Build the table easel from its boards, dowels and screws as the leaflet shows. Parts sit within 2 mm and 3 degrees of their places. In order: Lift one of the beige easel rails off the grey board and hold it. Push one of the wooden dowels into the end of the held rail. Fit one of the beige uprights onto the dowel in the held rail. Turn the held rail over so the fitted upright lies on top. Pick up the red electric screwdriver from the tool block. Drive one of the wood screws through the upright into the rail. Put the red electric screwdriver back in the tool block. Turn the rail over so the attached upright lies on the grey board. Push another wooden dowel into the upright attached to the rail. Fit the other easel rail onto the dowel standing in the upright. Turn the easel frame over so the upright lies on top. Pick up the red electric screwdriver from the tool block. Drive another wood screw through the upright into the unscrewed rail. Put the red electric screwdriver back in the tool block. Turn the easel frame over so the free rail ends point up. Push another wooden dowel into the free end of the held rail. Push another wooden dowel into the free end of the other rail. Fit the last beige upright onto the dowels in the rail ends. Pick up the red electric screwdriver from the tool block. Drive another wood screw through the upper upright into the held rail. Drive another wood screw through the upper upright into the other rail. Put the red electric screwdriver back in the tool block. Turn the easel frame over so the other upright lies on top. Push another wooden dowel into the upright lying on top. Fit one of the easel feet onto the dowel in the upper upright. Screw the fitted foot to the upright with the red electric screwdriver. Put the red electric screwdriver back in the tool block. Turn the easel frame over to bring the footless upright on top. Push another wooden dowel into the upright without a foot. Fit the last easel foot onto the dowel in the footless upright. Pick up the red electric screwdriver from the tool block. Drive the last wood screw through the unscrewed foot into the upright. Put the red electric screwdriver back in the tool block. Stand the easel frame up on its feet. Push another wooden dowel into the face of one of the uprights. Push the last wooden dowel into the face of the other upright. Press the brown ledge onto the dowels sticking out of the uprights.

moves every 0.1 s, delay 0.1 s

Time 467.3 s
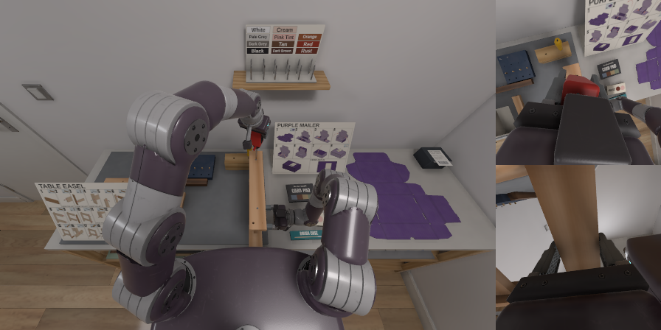C554 R506695327400501499501501400070e564626326 L510628383520588544592500460046e471547301 E499553

hold
hold
hold
hold
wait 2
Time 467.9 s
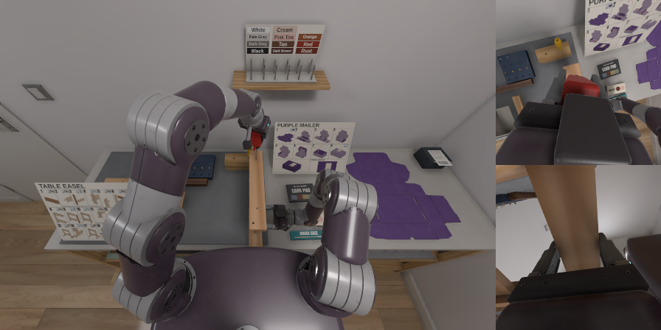C554 R506695327400501499501501400070e564626326 L510628383520588544592500460046e471547301 E499553

hold
hold
hold
hold
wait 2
